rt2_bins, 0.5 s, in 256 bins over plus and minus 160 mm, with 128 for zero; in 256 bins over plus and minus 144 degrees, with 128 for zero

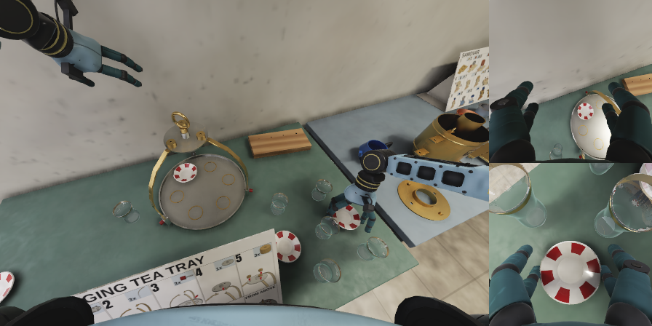R 354 -343 37, -39 14 -91, 34 94 0, 108, tips 19 -62 131, 19 62 131, -19 53 133, -19 -53 133. L 581 330 409, 64 1 -76, 0 -100 -1, 108, tips 18 62 131, 19 -62 131, -19 -59 131, -19 59 132. Base. Head 0 52. Camera 129 0 634, 61 0 -79, 0 -100 0

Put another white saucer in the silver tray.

0 127 128 188 128 128 128 8 128 128 128 128 128 128 128 128 128 128 128 128 128 128 128 128 128 128 9 128 128 128 128 128 128 128 128 128 128 128 128 128 128 128 128 128
